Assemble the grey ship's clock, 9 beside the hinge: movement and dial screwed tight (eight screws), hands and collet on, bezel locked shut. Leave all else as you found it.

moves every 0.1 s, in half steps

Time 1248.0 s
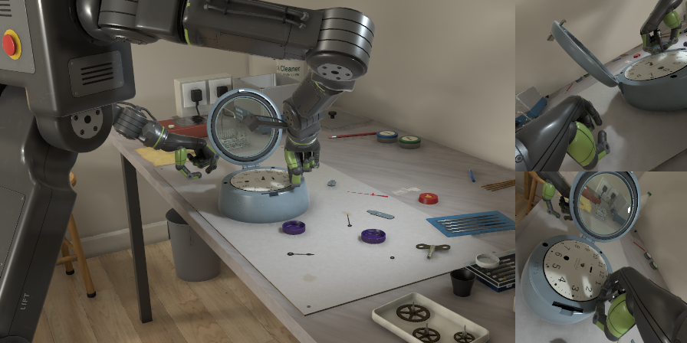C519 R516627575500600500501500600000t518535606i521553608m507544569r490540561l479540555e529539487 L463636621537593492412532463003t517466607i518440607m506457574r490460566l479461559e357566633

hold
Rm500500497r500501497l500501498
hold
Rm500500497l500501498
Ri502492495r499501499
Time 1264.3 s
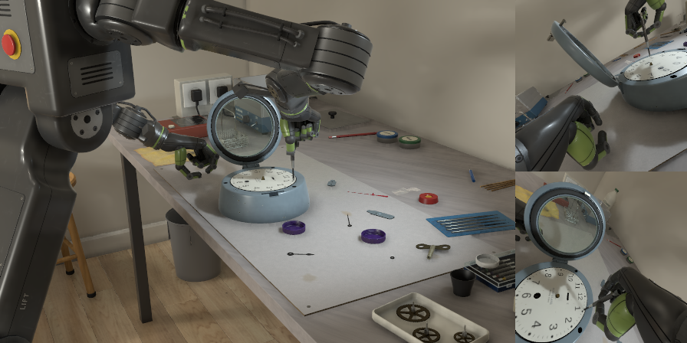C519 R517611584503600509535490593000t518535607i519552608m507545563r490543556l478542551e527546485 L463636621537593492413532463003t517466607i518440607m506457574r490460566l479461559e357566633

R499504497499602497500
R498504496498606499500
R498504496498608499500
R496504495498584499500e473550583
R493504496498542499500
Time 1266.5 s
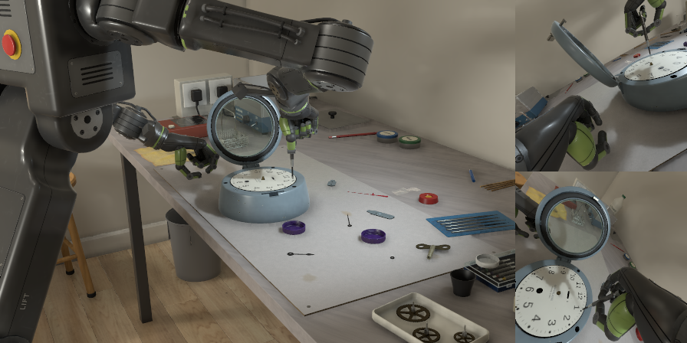C519 R516610584505600509512491599000t517535607i520552608m507545563r490543556l478542551e528542484 L463636621537593492413532463003t517466607i518440607m506457574r490460566l479461559e357566633

R500496500502448501500
R500496500502454501500
R499496502502454501500
R499496502500452500500
R496496502500448500500
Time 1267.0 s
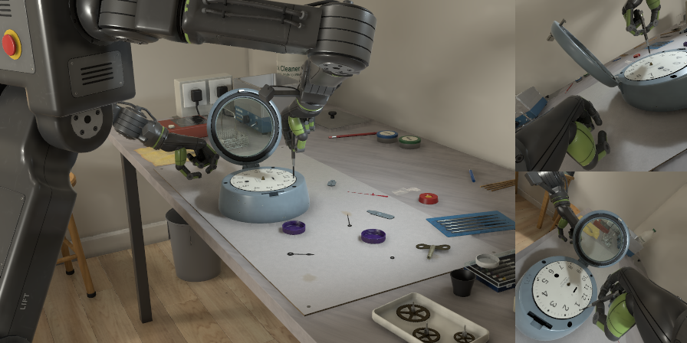C519 R517609584500599510467490594000t517535607i520552608m507545563r490543556l478542551e530537487 L463636621537593492412532463003t517466607i518440607m506457574r490460566l479461559e357566633

R494496501500446500500
R494498498500446500500
R496498499500430500500
R496498499499408502500
R494496501501396503500
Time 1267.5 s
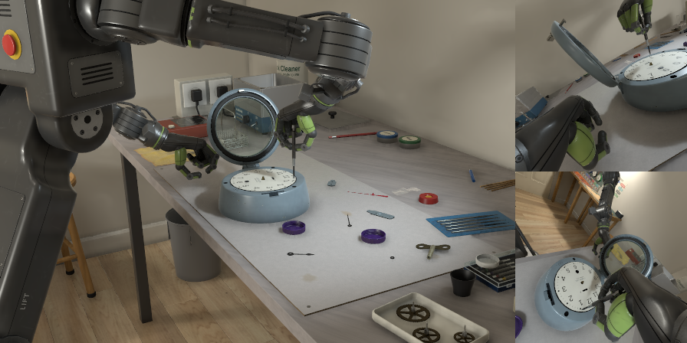C519 R516609584493600507418490556000t517535607i520552608m507545563r490543556l478541551e529543499 L463636621537593492413532463003t517466607i518440607m506457574r490460566l479461559e357566633

R494496501500392500500
R496498499501392498500
R496498499498394499500e468498620
R497498498498424499500
R498496499499466497500
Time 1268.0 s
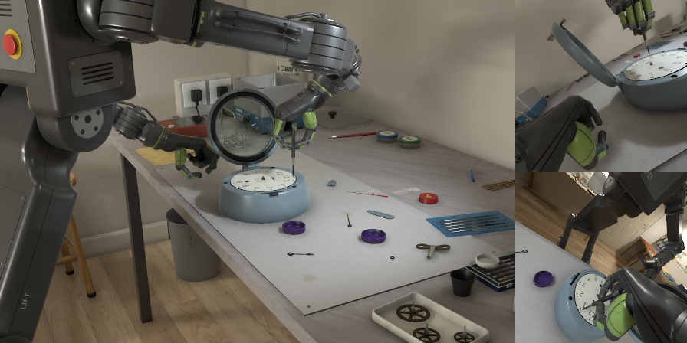C519 R515609584489599500406489469000t517535607i520552608m507545563r490543556l478541551e524545527 L463636621537593492413532463003t517466607i518440607m506457574r490460566l479461559e357566633

R501498496
hold
R499498497498500499500
hold
hold
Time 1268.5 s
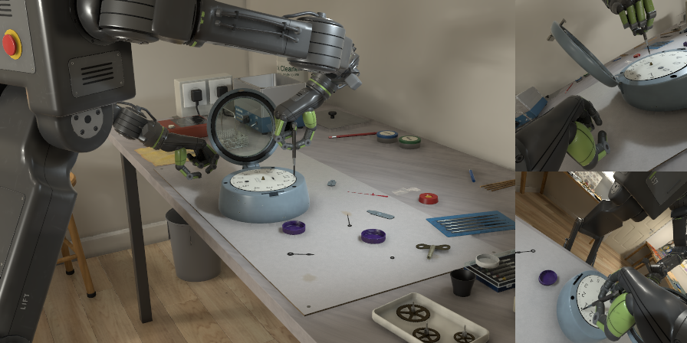C519 R515609584490599499407490466000t517535607i520552608m507545563r490543556l478541551e523545528 L463636621537593492413532463003t517466607i518440607m506457574r490460566l479461559e357566633

hold
hold
Rt502513493
hold
hold
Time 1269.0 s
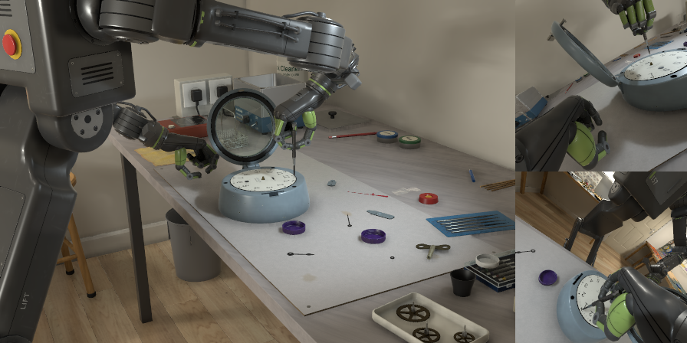C519 R515609584490599498407490466000t518535607i520552608m507545563r490543556l478541551e523545528 L463636621537593492413532463003t517466607i518440607m506457574r490460566l479461559e357566633

hold
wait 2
R497502498500480500500
R497506498500462500500
R496504499500470500500
hold
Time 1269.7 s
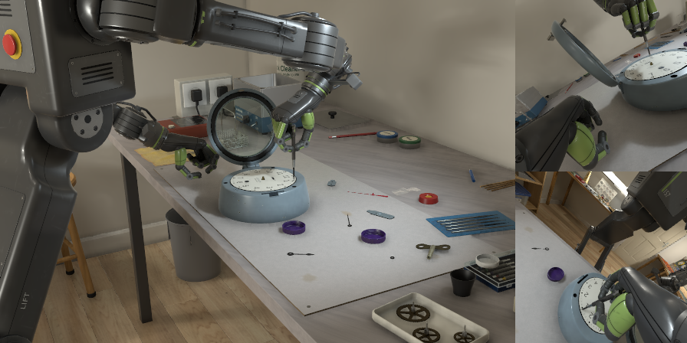C519 R515611584490599497415490449000t518535607i520552608m507545563r490543556l478541551e521545533 L463636621537593492413532463003t517466607i518440607m506457574r490460566l479461559e357566633

hold
hold
hold
hold
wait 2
R497500498
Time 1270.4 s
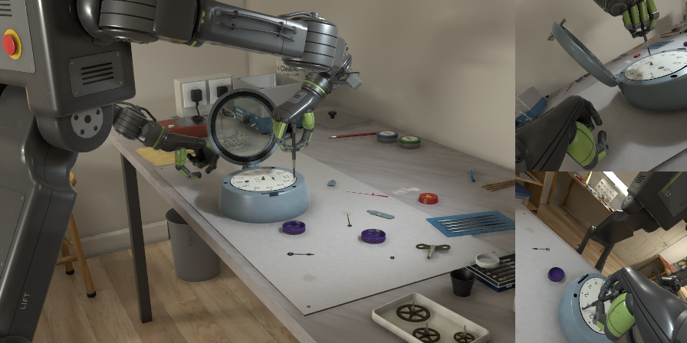C519 R515610584490599497414490449000t518535607i520552608m507545563r490543556l478541551e521545533 L463636621537593492413532463003t517466607i518440607m506457574r490460566l479461559e357566633

hold
R498500499500508500500
R500500500500522500500
R500500500500546500500e515500467
R501500498501570498500
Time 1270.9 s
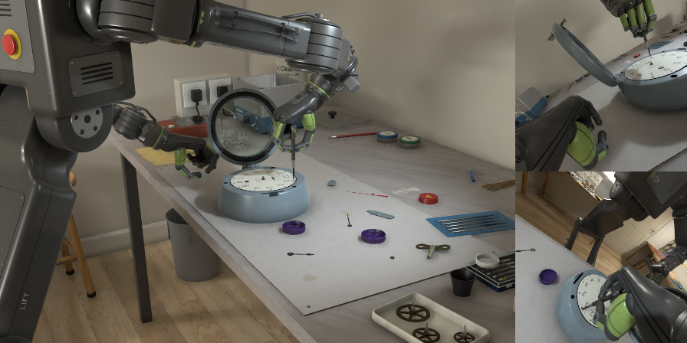C519 R515611584490599499405490472000t518535607i520552608m507545563r490543556l478541551e523545529 L463636621537593492413532463003t517466607i518440607m506457574r490460566l479461559e357566633

R503498499501586498500
R504498498502596501500e526502400
R504498498502602501500
R502498497500602500500
R501498498501602498500e508482402
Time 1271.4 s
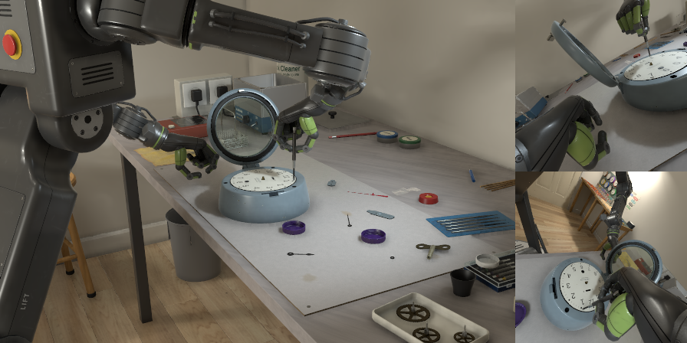C519 R516611584494600507419491558000t518535607i520552608m507545563r490543556l478541551e529545502 L463636621537593492413532463003t517466607i518440607m506457574r490460566l479461559e357566633

R501498498501598498500e506468420
R499498497503580499500
R499498497503558499500
R499498497502550501500e502476482
R498500499500548500500
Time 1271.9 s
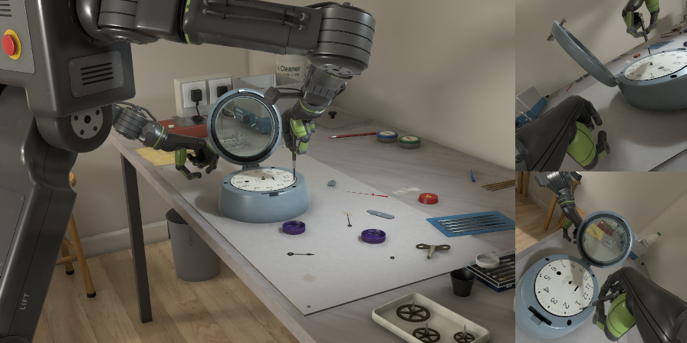C519 R517611584499600510470490595000t518535607i520552608m507545563r490543556l478541551e530537488 L463636621537593492413532463003t517466607i518440607m506457574r490460566l479461559e357566633

R495500497500546500500e497504483
R495500497500548500500e489534476
R498500496500550500500t503514493i502488492e486546478
R498500499501550498500e484550487
R498502499500562500500e479566496
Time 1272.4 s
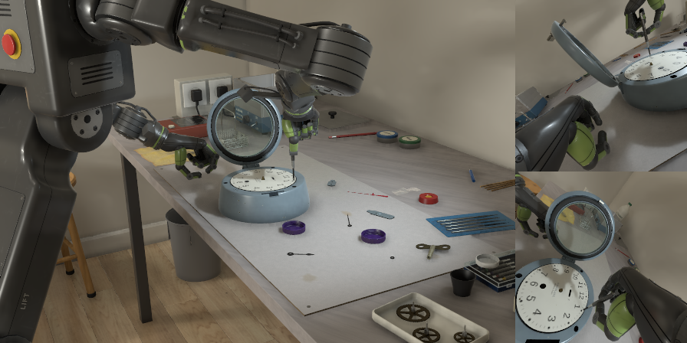C519 R517611584504599510515490598000t518535607i519552608m507545563r490543556l478541551e527544483 L463636621537593492413532463003t517466607i518440607m506457574r490460566l479461559e357566633

R499502497498582499500
R501502496499596497500
R499502497499602497500
R498504499498602499500
R497504498498602499500e468564599
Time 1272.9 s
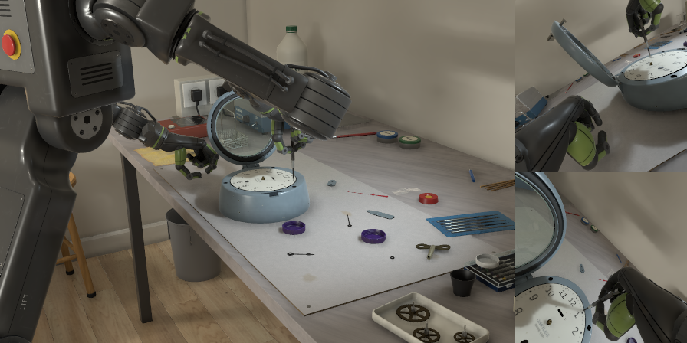C519 R517611583510599504586490550000t518535607i519553608m507545563r490543556l478541551e521564495 L463636621537593492413532463003t517466607i518440607m506457574r490460566l479461559e357566633

R495504497498580499500
R495502497497540498500
hold
hold
R501504496
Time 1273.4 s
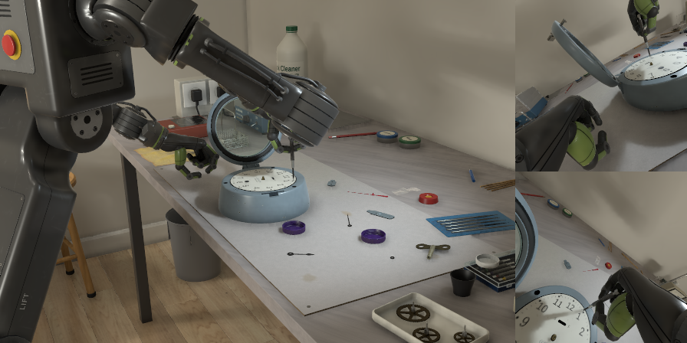C519 R517611583511599501596489525000t518535607i519552608m507545563r490543556l478541551e517570505 L463636621537593492413532463003t517466607i518440607m506457574r490460566l479461559e357566634

hold
R499498497
R499492497494498498500
R498490499494468498500
R499492502497424501500e534448434
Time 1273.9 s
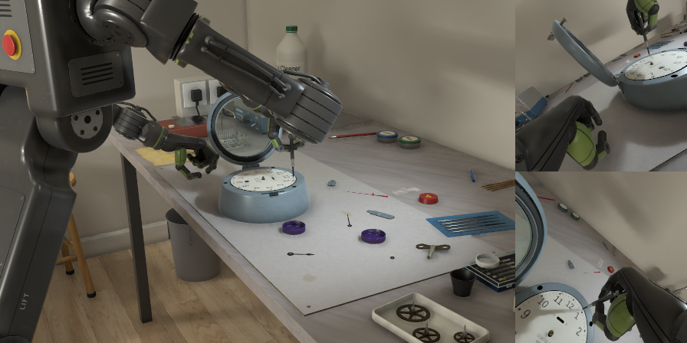C519 R517610583512599500590489542000t518535607i519552608m507545563r490543556l478541551e518568504 L463636621537593492413532463003t517466607i518440607m506457574r490460566l479461559e357566633

R501494498500398500500
R499496497500394500500
R497498498499398502500
R497496501501408503500e518434452
R499496502502418501500
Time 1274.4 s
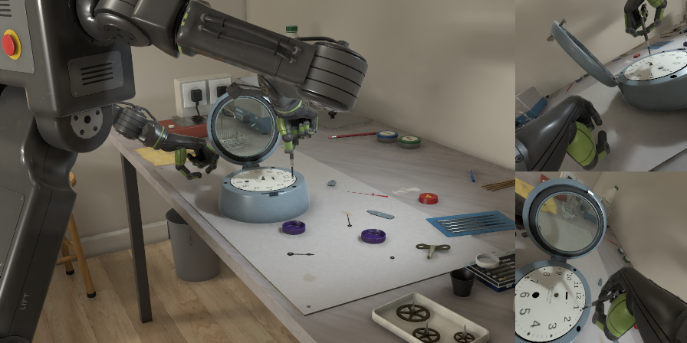C519 R516610583508599508522491597000t518535607i519552608m507545563r490543556l478541551e526550484 L463636621537593492413532463003t517466607i518440607m506457574r490460566l479461559e357566633

R501494503502430501500t501513492
R499496502502440501500
R500496500502446501500
R500496500502446501500
R499496502502446501500
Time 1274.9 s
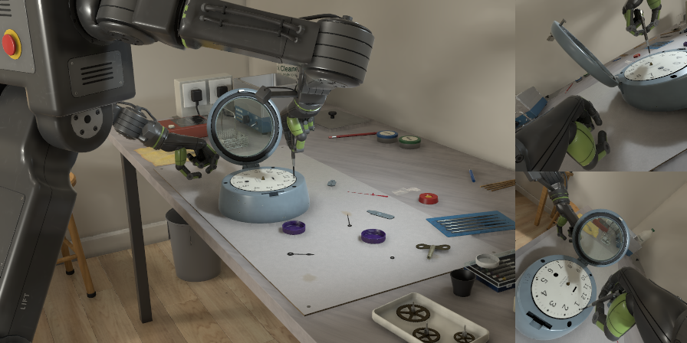C519 R517609584502599511468490594000t518535607i519552608m507545563r490543556l478541551e528542484 L463636621537593492412532463003t517466607i518440607m506457574r490460566l479461559e357566633

R496496502500444500500e506496531
R494496501500442500500
R494496501500434500500
R496498499499416502500
R496498499501398503500e497522599
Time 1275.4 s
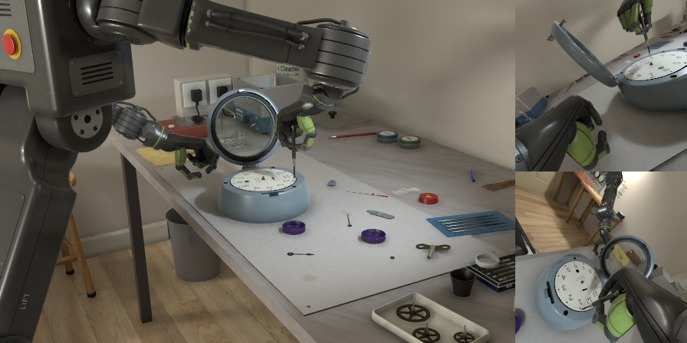C519 R516609584494599509416490554000t518535607i519552608m507545563r490543556l478541551e529545496 L463636621537593492413532463003t517466607i518440607m506457574r490460566l479461559e357566633

R494496501502392501500
R494496501500392500500
R495498497498392499500e474498625
R495498497498408499500
R498496499499450497500
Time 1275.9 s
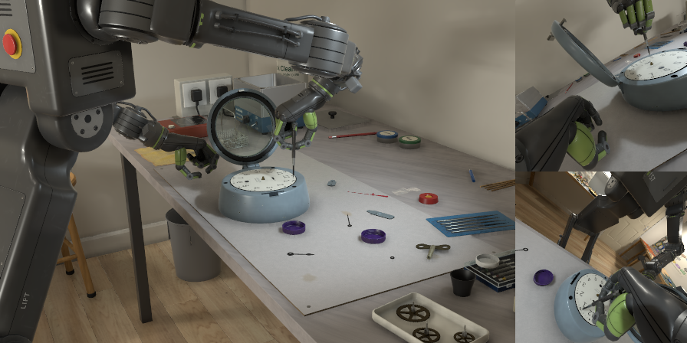C519 R515609584488599502406489467000t518535607i519552608m507545563r490543556l478541551e524546525 L463636621537593492413532463003t517466607i518440607m506457574r490460566l479461559e357566633

R499498497499484497500
hold
hold
hold
R498498499
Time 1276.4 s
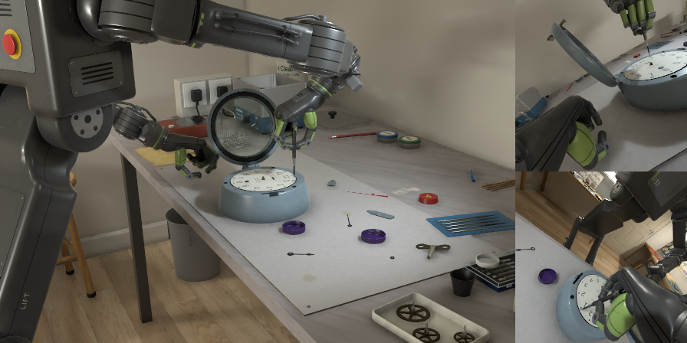C519 R515609584489599501407490465000t518535607i519552608m507545563r490543556l478541551e524546527 L463636621537593492413532463003t517466607i518440607m506457574r490460566l479461559e357566633

hold
hold
hold
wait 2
R497502498500494500500
R498504496500488500500
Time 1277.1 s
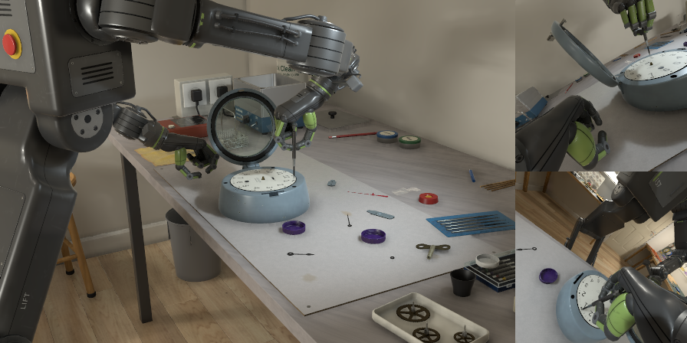C519 R515610584489599501408490462000t518535607i519552608m507545563r490543556l478541551e523546527 L463636621537593492413532463003t517466607i518440607m506457574r490460566l479461559e357566633

R497504498500490500500
hold
hold
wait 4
R499498497
R499500497500502500500
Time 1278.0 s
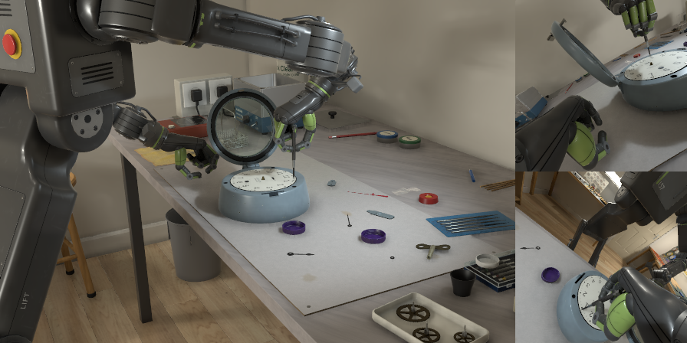C519 R515610584489599500409490460000t518535607i519552608m507545563r490543556l478541551e523546528 L463636621537593492413532463003t517466607i518440607m506457574r490460566l479461559e357566633

R498500499500508500500t500513493
R498500499500520500500
R498500499500544500500
R500498500500566500500e521498437
R501500498501584498500
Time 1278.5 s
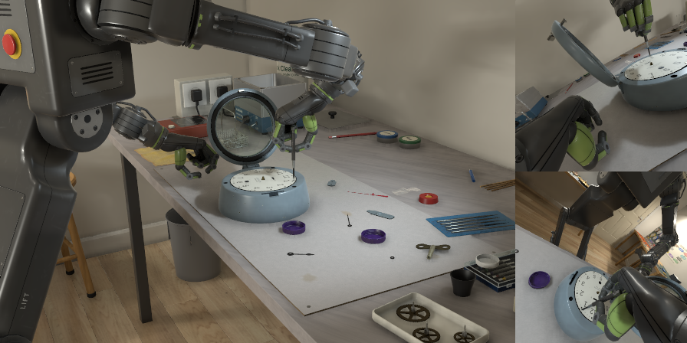C519 R515611584489599503401490489000t517535607i519553608m507545563r490543556l478541551e526547520 L463636621537593492413532463003t517466607i518440607m506457574r490460566l479461559e357566633

R501500498501594498500
R501500498502598501500
R503500499502598501500e508488402
R503500499501592498500
R501500498501586498500e503470437
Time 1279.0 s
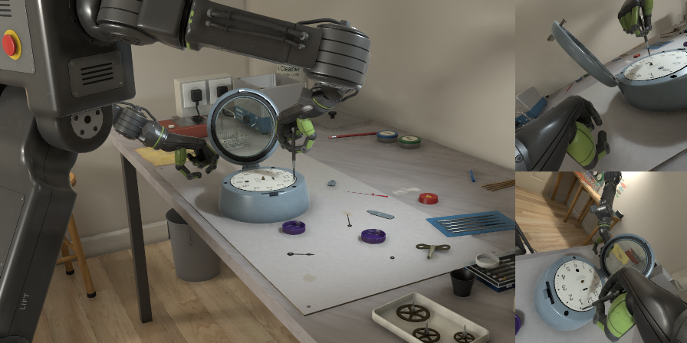C519 R516611584497599510429491569000t517535607i519553608m507545563r490543556l478541551e529544494 L463636621537593492413532463003t517466607i518440607m506457574r490460566l479461559e357566633

R499500497501574498500
R499500497501560498500
R497500498502554501500
R497500498502550501500e493514481
R497500498500552500500e487538477
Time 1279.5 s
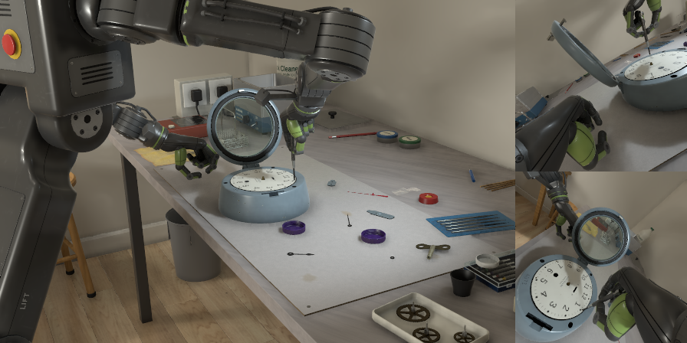C519 R516611584503599511478490597000t517535607i519553608m507545563r490543556l478541551e529540485 L463636621537593492413532463003t517466607i518440607m506457574r490460566l479461559e357566633

R498500496500558500500e482554481
R499500497500560500500e478562490
R499502497498568499500
R502500497498586499500
R501500498499596497500
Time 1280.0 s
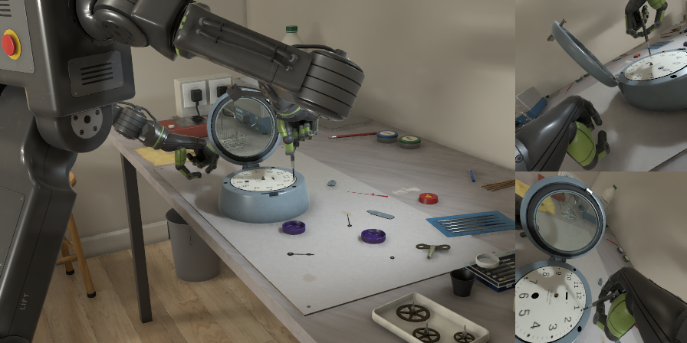C519 R517611583508599507539490592000t517535607i519553608m507545563r490543556l478541551e524555484 L463636621537593492413532463003t517466607i518440607m506457574r490460566l479461559e357566633

R499500497499600497500
R499500494498600499500
R499500494498600499500e464562597
R498500496497576498500
R497500498497538498500
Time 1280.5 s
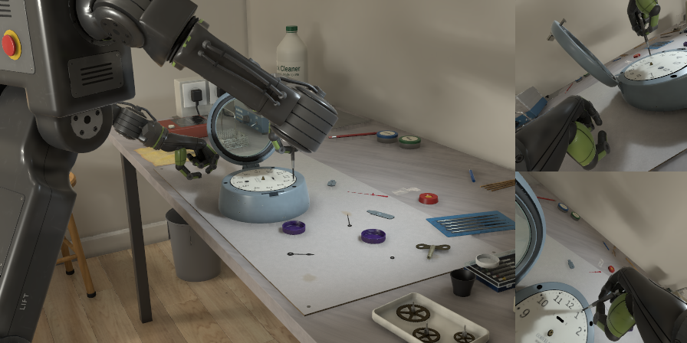C519 R517611582512599499595489530000t517535607i519553608m507545563r490543556l478541551e516572503 L463636621537593492413532463003t517466607i518440607m506457574r490460566l479461559e357566634

R498500496
hold
hold
R498494499
R499490502498492499500
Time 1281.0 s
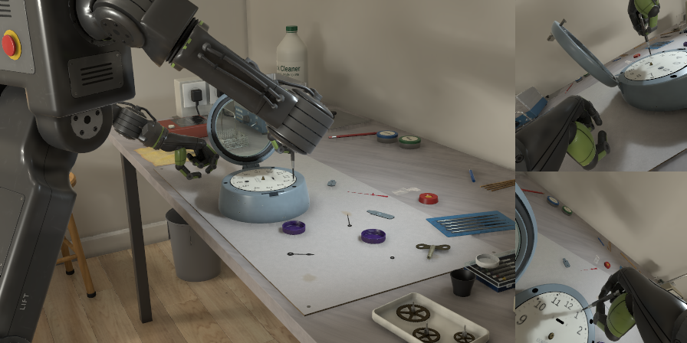C519 R517610582512599498596489526000t517535607i519553608m507545563r490543556l478541551e515573505 L463636621537593492413532463003t517466607i518440607m506457574r490460566l479461559e357566634

R499490504498454499500t501511494i502489493
R499494502500416500500e538444422
R498496499500396500500t501512493
R498496499502394501500t501513492i502488491
R498498499501400503500
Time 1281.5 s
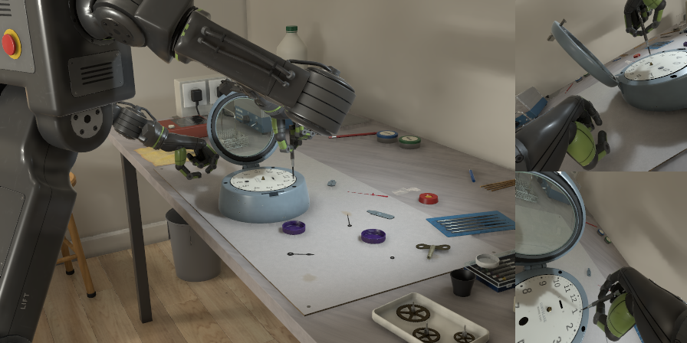C519 R517610583512599505555489583000t517536607i520553608m507545563r490543556l478541551e522559488 L463636621537593492413532463003t517466607i518440607m506457574r490460566l479461559e357566633

R497496501501408503500e523428458
R498494503503420502500t502513493
R501494503503432502500
R500496500502442501500
R500494500502446501500
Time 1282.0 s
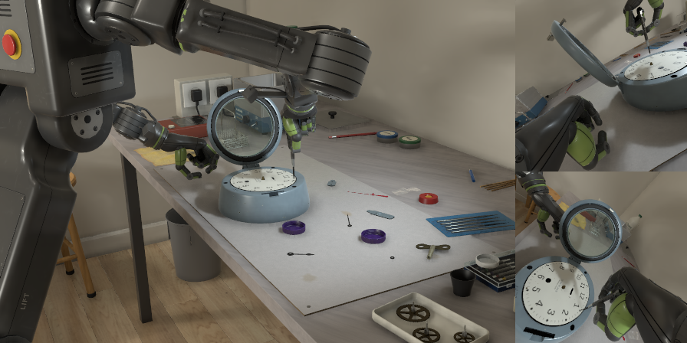C519 R516610584505599510488490599000t516535607i519553608m507545563r490543556l478541551e527545482 L463636621537593492412532463003t517466607i518440607m506457574r490460566l479461559e357566633

R499496502502444501500
R499496502500442500500
R497496501500442500500e505504532
R494496501502438501500
R494498501502422501500
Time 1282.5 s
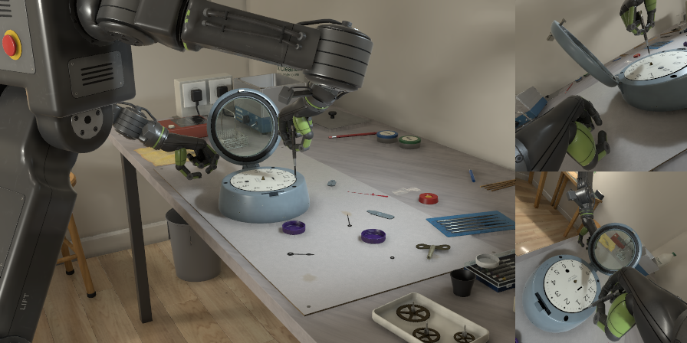C519 R516609584498599512439490578000t516535607i519553608m507545563r490543556l478541551e528545490 L463636621537593492412532463003t517466607i518440607m506457574r490460566l479461559e357566633

R493498500500404500500
R494496501500394500500e494514609
R496496499500392500500
R497496498500392500500
R495498497498398499500e473492616
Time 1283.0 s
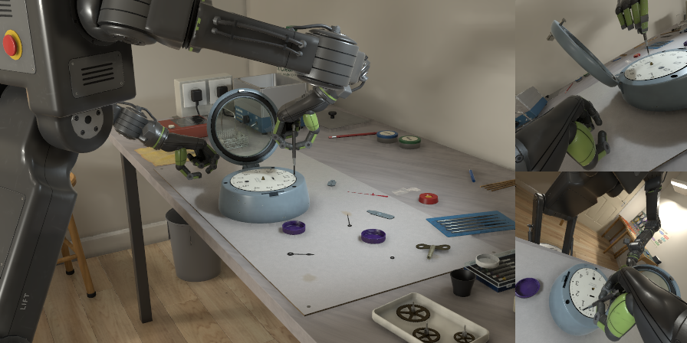C519 R515609584489599506401489495000t516535607i519553608m507545563r490543556l478541551e526549517 L463636621537593492412531463003t517466607i518440607m506457574r490460566l479461559e357566634

R497498498498432499500
hold
R499498494498494499500
hold
hold
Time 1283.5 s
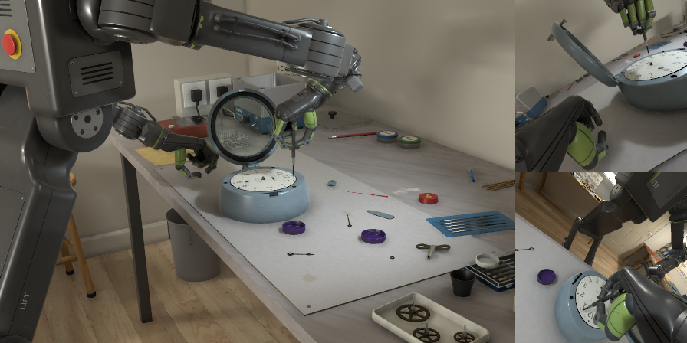C519 R515609584487599502407489465000t516535607i519553608m507545563r490543556l478541551e523547526 L463636621537593492413532463003t517466607i518440607m506457574r490460566l479461559e357566633

hold
hold
hold
hold
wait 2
R499500497
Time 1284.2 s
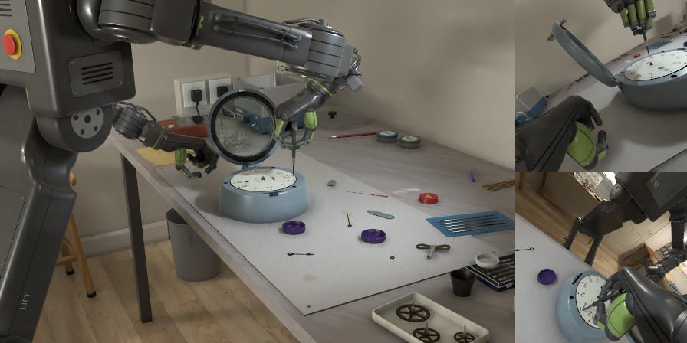C519 R515609584487599501407489465000t516535607i519553608m507545563r490543556l478541551e523547526 L463636621537593492413532463003t517466607i518440607m506457574r490460566l479461559e357566633

hold
R499498497
hold
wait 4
R498502496501484498500
R496506495501472498500
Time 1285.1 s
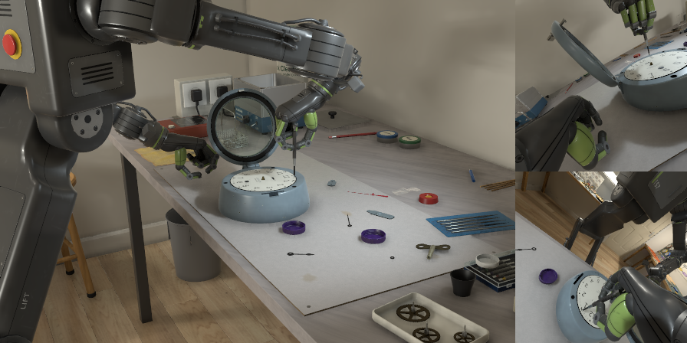C519 R515610583488599501409489461000t516535607i519553608m507545563r490543556l478541551e523548527 L463636621537593492413532463003t517466607i518440607m506457574r490460566l479461559e357566633

R497502498500480500500
R498498499500492500500
hold
hold
hold
